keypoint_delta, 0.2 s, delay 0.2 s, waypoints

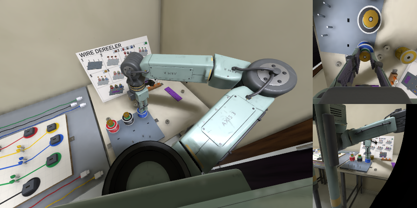R -78 464 323, 0 100 0, -62 0 78, 27. Base. Head -10 54. Camera 1338, 0 81 59, 100 0 0

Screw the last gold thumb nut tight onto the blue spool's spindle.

R500500500508500490492500510 B500500500 E505499
